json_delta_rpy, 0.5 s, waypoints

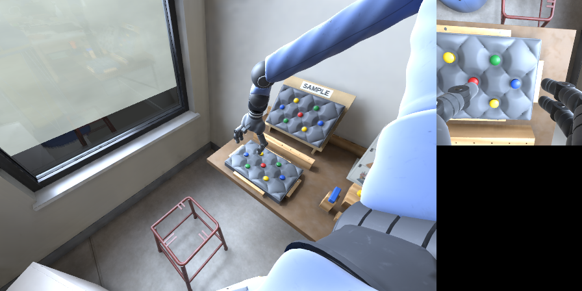R 641 -445 144, 4 1 -100, 93 36 4, 97, tips 0 -60 177, 15 59 178, -15 59 178. Base. Head -25 44. Camera 130 -42 766, 65 -30 -70, -42 -91 0

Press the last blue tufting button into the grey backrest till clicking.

{"arm": {"position": {"x": -88.1, "y": 9.3, "z": 72.8}, "rotation": {"roll": -0.2, "pitch": 0.8, "yaw": 0.0}, "thumb": {"thumb_x": 0.0, "thumb_y": -0.9, "thumb_z": -0.5}, "index": {"index_x": 0.0, "index_y": 1.7, "index_z": -0.3}, "middle": {"middle_x": 0.0, "middle_y": 1.7, "middle_z": -0.3}}, "base": {"forward": 0.1, "left": -0.1, "turn_left": 0.0}}
